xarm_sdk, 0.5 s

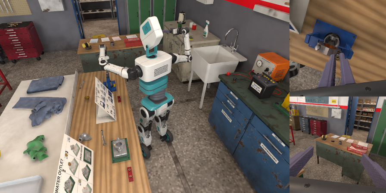R 390 -495 563, 98 8 -19, 7 -100 -6, 128. L 601 237 234, 0 0 -100, 100 8 0, 12. Base. Camera -1095 954 1235, 63 -46 -62, -61 -79 -2
right.set_servo_cartesian([390.2, -495.1, 563.4, -161.5, -78.5, -14.0])
right.set_gripper_position(850)
left.set_servo_cartesian([601.1, 237.2, 233.5, 180.0, 0.2, 94.8])
left.set_gripper_position(79)
base.move(0.0, 0.0, 0.0)

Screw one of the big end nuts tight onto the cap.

right.set_servo_cartesian([390.1, -495.1, 563.4, -161.5, -78.5, -14.0])
left.set_servo_cartesian([601.2, 236.6, 221.8, 180.0, 0.2, 94.8])
left.set_gripper_position(0)
base.move(-0.2, -0.1, 0.0)
